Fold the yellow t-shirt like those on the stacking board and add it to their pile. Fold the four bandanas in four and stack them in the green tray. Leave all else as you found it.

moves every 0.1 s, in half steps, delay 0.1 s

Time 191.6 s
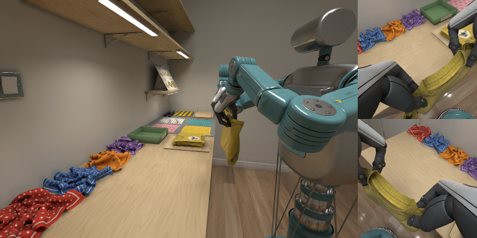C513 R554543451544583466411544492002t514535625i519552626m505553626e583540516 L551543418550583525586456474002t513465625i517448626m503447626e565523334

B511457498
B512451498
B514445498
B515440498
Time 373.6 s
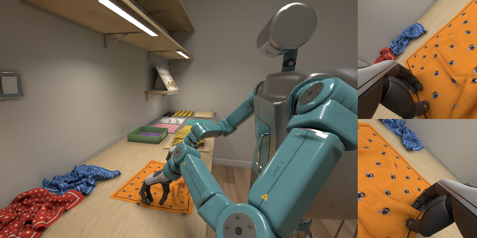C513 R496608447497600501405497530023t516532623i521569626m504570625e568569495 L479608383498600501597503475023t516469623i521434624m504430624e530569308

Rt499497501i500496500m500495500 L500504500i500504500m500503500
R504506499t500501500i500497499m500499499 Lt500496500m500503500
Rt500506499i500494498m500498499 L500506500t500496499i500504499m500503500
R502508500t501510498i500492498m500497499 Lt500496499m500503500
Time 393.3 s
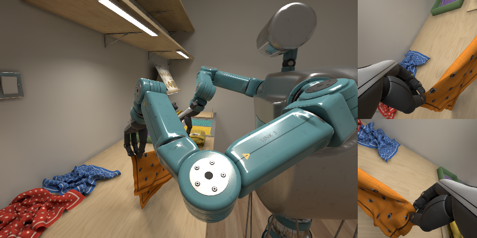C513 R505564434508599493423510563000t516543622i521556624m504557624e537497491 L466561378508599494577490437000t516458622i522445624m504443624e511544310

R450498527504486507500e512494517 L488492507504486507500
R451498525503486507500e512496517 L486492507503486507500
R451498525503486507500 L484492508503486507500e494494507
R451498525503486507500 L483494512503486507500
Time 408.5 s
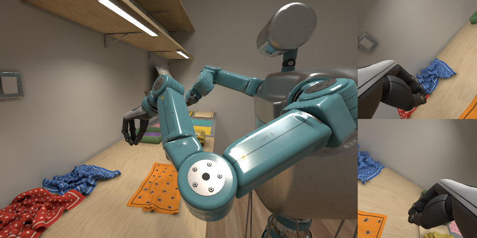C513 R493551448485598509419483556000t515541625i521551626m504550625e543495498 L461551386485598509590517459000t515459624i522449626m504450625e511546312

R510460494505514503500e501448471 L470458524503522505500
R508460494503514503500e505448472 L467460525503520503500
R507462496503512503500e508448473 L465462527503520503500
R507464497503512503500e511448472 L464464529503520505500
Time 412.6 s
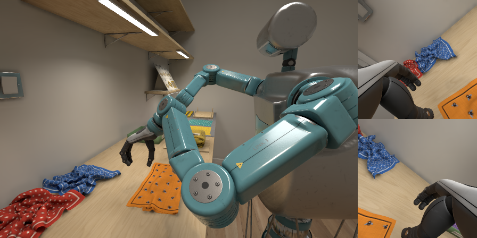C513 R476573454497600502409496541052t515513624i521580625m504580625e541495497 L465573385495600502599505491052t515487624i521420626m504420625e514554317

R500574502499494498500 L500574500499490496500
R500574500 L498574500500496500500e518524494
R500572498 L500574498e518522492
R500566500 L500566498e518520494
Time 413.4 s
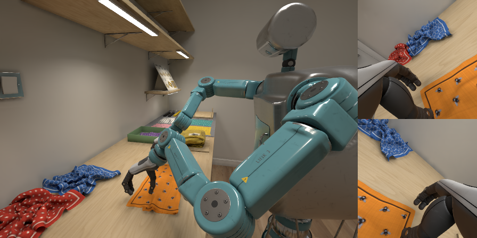C513 R476599454498600501407498538052t515513624i521580625m504580625e537512495 L466598385498600500600502498052t515487624i521420626m504420625e521563317

hold
R500500500 L500500502
hold
L500500500
R500502500 L500502500
R500506500 L500506500
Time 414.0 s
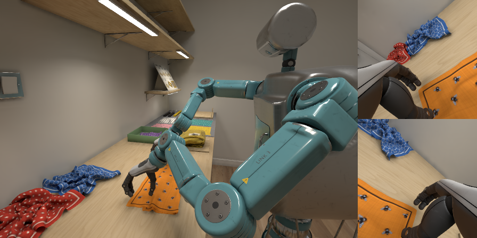C513 R476600454498600501407498538052t515513624i521580625m504580625e537513495 L466600385497600501600503498052t515487624i521420626m504420625e521564317

R500514500 L500512500
R502520499 L500520500
R502524499 L500524500
R502524499 L500526500498500500500
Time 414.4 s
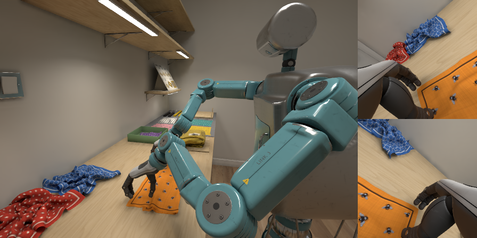C513 R476603454498600501407498538052t515513624i521580625m504580625e537515495 L466603385498600501600502498052t515487624i521420626m504420625e522565317

R502522500 L499522498
R502516500 L498516500
R500510500 L500508500
hold
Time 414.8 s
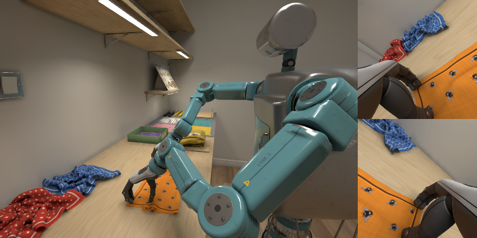C513 R477607454498600501407498538052t515513624i521580625m504580625e536518494 L465607385498600500600502498052t515487624i521420626m504420625e523566318

L500502500
hold
L500500500
hold
Rt501501500
R500502500 L500502500
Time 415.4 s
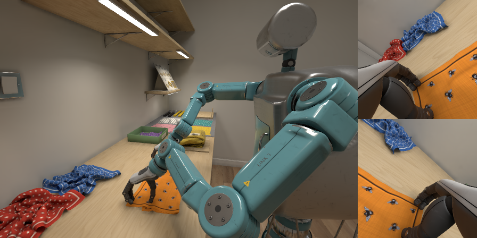C513 R477608454498600501407498538052t515513624i521580625m504580625e536519494 L466608385498600500600502498052t515487624i521420626m504420625e523566318

R500504500 L500504500
R500506500 L500506500
L500508500
R500506500
Rt501502500i500499500m500499500 Lt500498500i500502500m500502500
Rt500503500i500498500 Lt501496500m500501500
Rt500501500i500499500 L500506498t500499500i500501500
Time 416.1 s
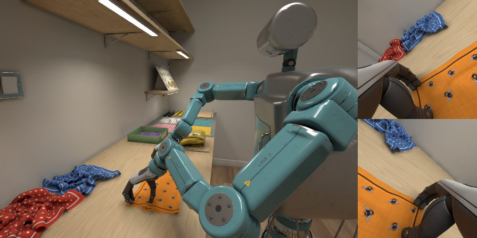C513 R477608454498600501407498538052t515513624i521580625m504580625e536519494 L466608385498600500600502498052t515487624i521420626m504420625e523566318

R500506500t500504500i500498500m500499500 Lt501496500i500502500m500501500
Rt500501500i500499500 L498506500t501492499i500505499m500503499
Rt501504500i500498500 Lt501488499i500507499m500504499
Rt501501500i500499500 Lt501489499i500506499m500504499
Rt501502500 Lt500501501i500498501m500500501
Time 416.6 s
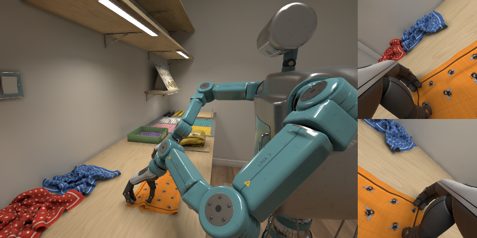C513 R477608454498600500407498538049t514514624i521578625m504579625e536519494 L466608385498600500600502498042t515481624i521426625m504423625e523566318

Rt501507500i500497500m500498500 Lt500506501m500499501
R498500500500500500500t501512499i500493499m500496499 L498502500t500508502
Rt501514498i500492499m500496499 L500502500t500507501i500499500
Rt501512498i500493499m500495499 Lt500506501
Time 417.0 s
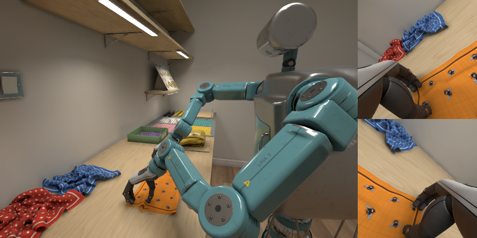C513 R477608454499600500407499537038t515521624i521573625m504576625e536519494 L465608385498600500600502498043t515481625i521424626m504424625e523566318

R500502500t501508499i500494500m500495500
Rt500505500i500495500m500495500 Lt500504500
Rt499488502i500508501m500503501
Rt499496502i500500501m500499501 Lt501498500i500502500m500501500
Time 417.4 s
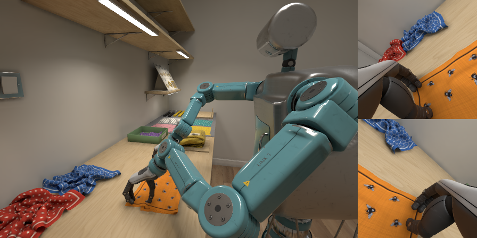C513 R477608454498600500407498537023t516531622i521566624m504571624e536519494 L465608385498600500600502498045t515484625i521424626m504424625e523566318

Rm500497501 Lt501492499i500504499m500502499
Ri500496500m500496500 L500506500t501499500i500501500m500501500
Rt500502500i500498500m500495500 L500508500t500498500m500501500
Rt500504499i500498499m500499499
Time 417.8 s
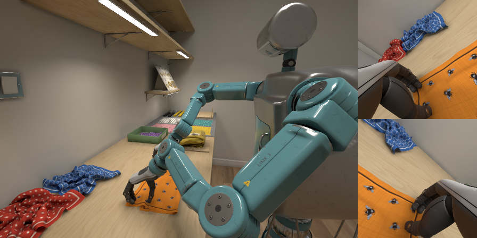C513 R477608454498600500407498537027t515526624i521567625m504569625e536519494 L465608385498600500600502498041t515482624i521426625m504425625e523566318

R500504500t500501500i500499500m500499500
R500506500i500501500 L500506498i500501500
Rt500503499i500498500m500499500 Lt501495499i500504499m500501499
Rt501508498i500495499m500497499 Lt501499500i500501500m500501500
Rt501512497i500492498m500496499 Lt501494499i500504499m500502500
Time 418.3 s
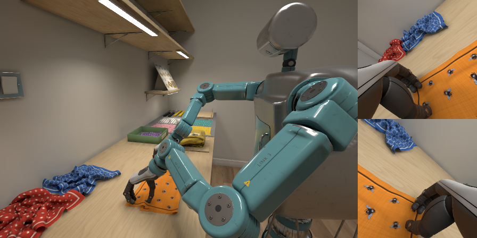C513 R477608454498600500407498537023t515529624i521565625m504567625e536519494 L466608385498600500600502498039t515480624i521428625m504426625e523566318

L500506500500500500500t500497500i500502500m500503500
Ri500496499m500497500 Li500501500m500500501
R500504500t500503500i500497500m500497500 Lt500501500m500500501
Rt500502500 Lt501499500i500500501m500501500
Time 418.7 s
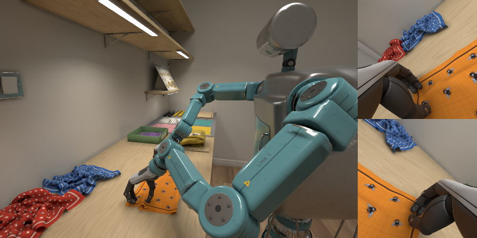C513 R477608454498600500407498538006t516539621i521558623m504563624e536520494 L466608385498600500600502498035t515478624i521429625m504427625e523566318

R500504500t499491503i500505502m500502501 Lt501493499i500504499m500503499
R500500500t499493502i500504501m500502501 L500500500t501488498i500507498m500504498
Rt500499501i500501501m500500501 Lt501487498i500508498m500504499
Rt500506499i500495499m500497500 Lt501490498i500506499m500504499
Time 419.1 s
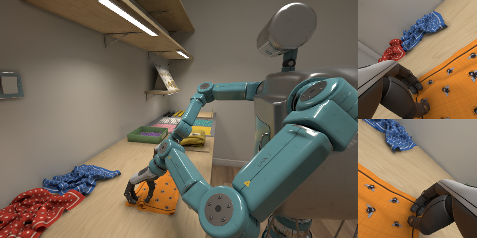C513 R477608454498600501407498538010t516536623i521560624m504563624e536520494 L466608385498600500600502498024t515471623i521434624m504431624e523567318

R500502500t501508498i500494498m500497499 Li500504500m500503500
Rt501508498i500495498m500497499 Lt500496499i500503500m500503500
Rt500502500i500499500m500499500 Lt500500501i500501501
Rt499495503i500502503m500499502 L500502500t500499500i500502500m500503500
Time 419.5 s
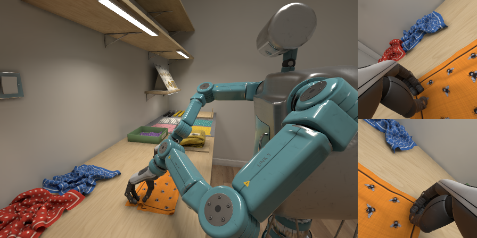C513 R477609454498600501407498538000t516543621i521555623m504560624e536520494 L466608385498600500600502498013t516464621i521439624m504434624e523567318

Rt499496503m500498502 L500504500t500497500i500503500m500503500
R500502500t499498502i500499501 L500506500t500495499i500504499m500504500
R500506500t500502501i500496500m500496500 L500506500t500495499i500504499
Rt500503501i500495500m500495500 L500506500t500496499i500503499m500503500
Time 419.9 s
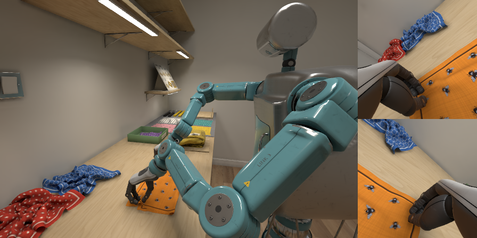C513 R477608454498600501407498537001t515541624i521555625m504558625e536519494 L466608385498600500600502498007t516461622i521442624m504438624e523567318

Rt500504500i500495500m500495500 L500508500i500503499m500502500
Rt500505500i500494499m500495500 Lt500497499m500502500
Ri500494498m500495500 Li500503499
Rm500495500
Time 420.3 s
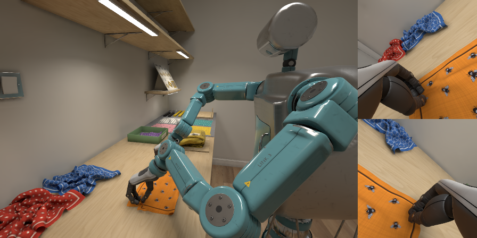C513 R477608454498600500407498537000t515543625i522552626m504552626e536519494 L465609385497600500600503498002t516459621i521443623m504441623e523567318

R501506502t501503499m500499500
Rt501510497i499491497m500497498
Rt501515495i498488496m500496498 Lt500497499
Rt502517494i498487495m500495497 L500506500
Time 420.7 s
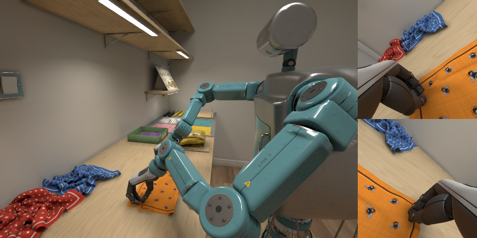C513 R477608454498600500407498537000t515543625i522551626m504550625e536519494 L465609385498600500600502498002t516459621i521443623m504442623e523567318

R500506502t502517494m500495498
hold
Ri497488495m501495498
R500506502
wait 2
R500502502 L500502500
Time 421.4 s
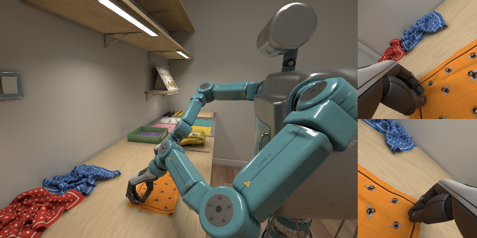C513 R477608454498600500407498537000t514544625i521550626m505548625e536519494 L465609385498600500600502498002t516459621i521443623m504442623e523567318

R500494502 L500494500
R500482502 L500484500i500504499m500501500
R500472500 L500472500t500497500
R502470500 L500468500
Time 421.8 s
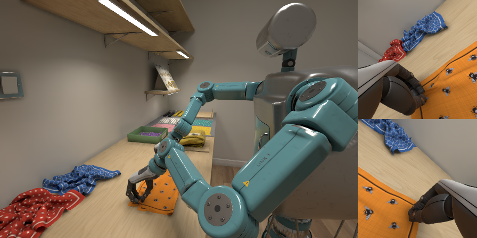C513 R477606454498600500407498538000t514544625i521550626m505548625e536518494 L465606385498600500600502498001t516459621i521444623m504442624e523566318

R500470500 L500470500
R500470500t501500499i500501500m499502500 L500470500t500496499i499504499m500502500
R498470500t501499499 L500470500
R500476500e500480500 L500476500
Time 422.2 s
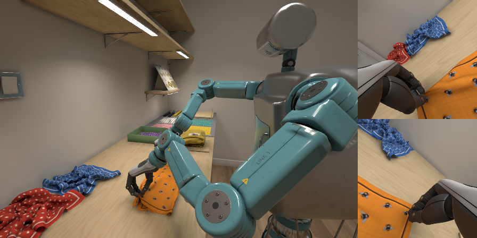C513 R477599454498600500407498538000t514543625i522552626m504549625e537515496 L465600385498600500600502498000t516458622i521444624m504442624e522565318

R500484500t501503499i499497499m500500499 L500484500t500495499i500505499
Rt501504499i499496499 L500492500
Rt501505499 Lm500502499
Rt501504499 Lt501494498i500506498m500503499
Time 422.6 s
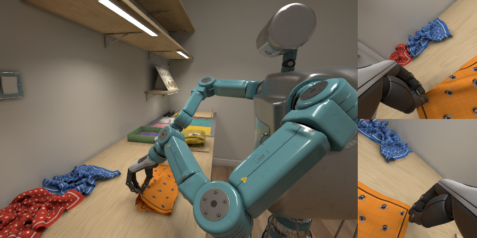C513 R477596454498600500407498537000t514543625i521552626m504550625e538512496 L466597385498600500600502498000t516459622i521444624m504443624e520564318

R500500500t501503499i500497499
hold
Lt500493498i499507498
hold
Ri500499499
Lm500503499
Li500508497
Rt501503499 Lt501492497
Rt501503499i500501500
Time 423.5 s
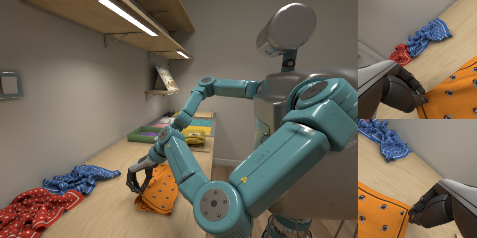C513 R477596454498600500407498538000t514541625i521549625m504550625e538512496 L466597385498600500600502498000t516459623i521444625m504445624e520564318

hold
Lt500492497
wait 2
Rt501503498
Ri501502500
hold
Rt501505499i501501500m500499500
hold
Rt500497500i501510502m500506501
R500502500t500482501i501523503m500515502
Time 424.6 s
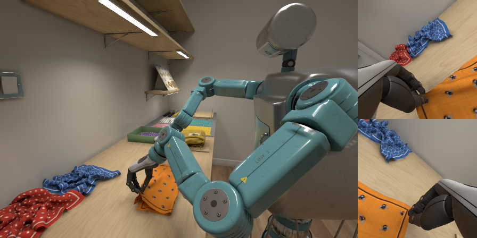C513 R477596454498600500407498538000t514541624i522549625m504550625e538512496 L466597385498600500600502498000t516459623i521444625m504445624e520564318

R498506500500498500500t501474500i501533501m499528502
R496508499t500473500i500529499m500527500
R496508499500498500500t500483499i499517497
R497508497500498500500i499507498
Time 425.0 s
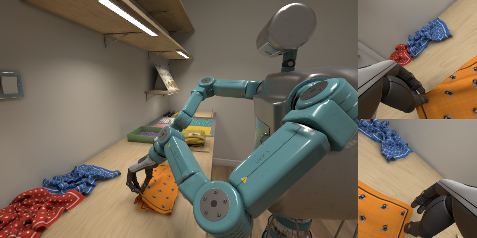C513 R476597454498600500407498537042t514518625i523576628m503574627e537512496 L466597385498600500600502498000t516459623i521444625m504445624e520564318

R497508497500496500500
R497508497t501499500
R496508499502498500500t501500500
R496508499t501501500i499499499
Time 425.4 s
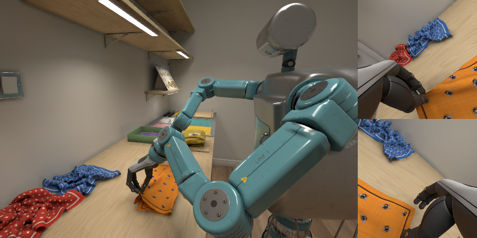C513 R476599453498600500406498535058t514510624i522583626m504582626e537514495 L466597385498600500600502498000t516459623i521444625m504445624e520564318

R496508499500498502500
hold
R500502500500498500500
hold
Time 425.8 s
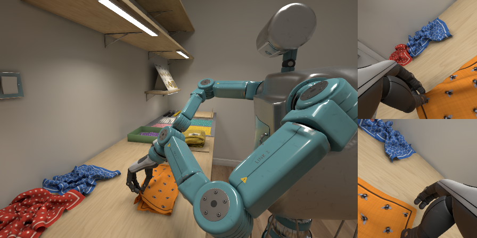C513 R475600453497600501406497534056t515511624i521582625m504582626e537515495 L466597385498600500600502498000t516459623i521444625m504445624e520564318

hold
R500506500
R500510498
R500518498
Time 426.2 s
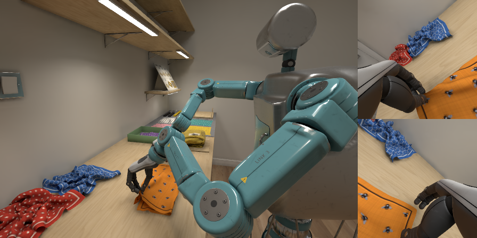C513 R475601453498600501406497533056t515511624i521582625m504582626e537515495 L466597385498600500600502498000t516459623i521444625m504445624e520564318

R500522498
R500524498499502498500
R500524498
R500520498
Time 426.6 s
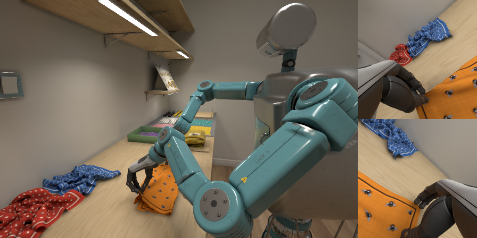C513 R475605453498600501406498534056t515511624i521582625m504582626e536518494 L466597385498600500600502498000t516459623i521444625m504445624e520564318

R500514498
hold
R500502500
Re499494498
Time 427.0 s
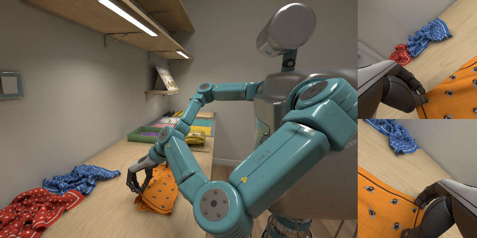C513 R475608452499600500406499534056t515511624i521582625m504582626e536520493 L466597385498600500600502498000t516459623i521444625m504445624e520564318

hold
hold
hold
R500502500t501501501
R500504500
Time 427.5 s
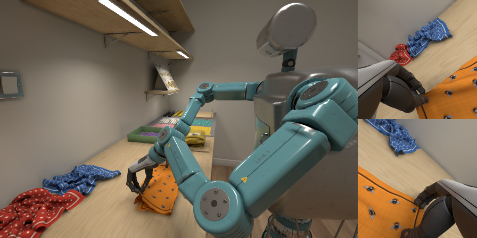C513 R475608452499600500406499534056t515511624i521582625m504582626e536519493 L466597385498600500600502498000t516459623i521444625m504445624e521564318

R500506500
R500508500
Rt501501500
R502510500
Rt501500500i500499501m500499500
R502508500t501508499i500494500m500497499
Rt502515498i500489499m500494499
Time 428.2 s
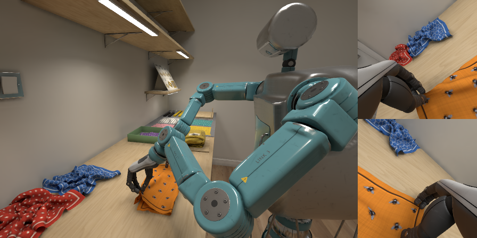C513 R475608452499600500406499534056t514511625i521582625m504582626e536519493 L466597385498600500600502498000t516459623i521444625m504445624e521564318

Rt502519497i500488498m500493498
R500508502t502520497i500488498m500492499
Rt501510499i500494500m500493500
R500506502t499486503i500509502m500503502
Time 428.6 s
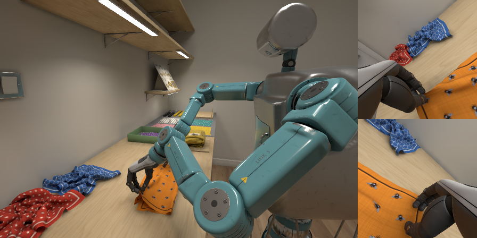C513 R475608452499600500406499534034t516525623i521571624m504576624e535520493 L466597385498600500600502498000t516459623i521444625m504445624e521564318

R500500500500500500500t498479503m500507502
Rt498477502m500508501
Rt499483500
Rt500489500m501500500
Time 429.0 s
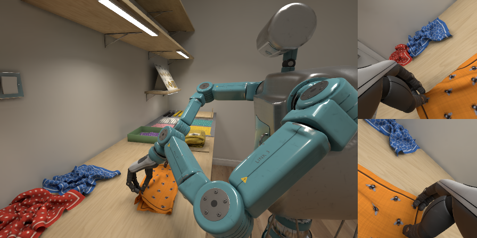C513 R475608452499600500406499534047t515516625i521577626m504578626e536519493 L466597385498600500600502498000t516459623i521444625m504445624e521564318

Rt500494500m500499500
Rt501498500
Rt501497500i500504500m500503500
R500506500i500505500m500504500
R500508500t501498500m500505500
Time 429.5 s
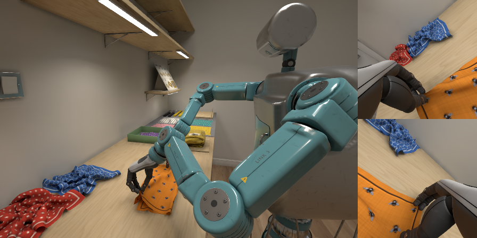C513 R475608452499600500406499534056t515507624i521578626m504579625e536519493 L466597385498600500600502498000t516459623i521444625m504445624e521564318

Rt501499500m500504500
R502510500t501503500i500497500m500498500
Rt501509500i500493499m500495500
Rt501515499i500490499m500494499
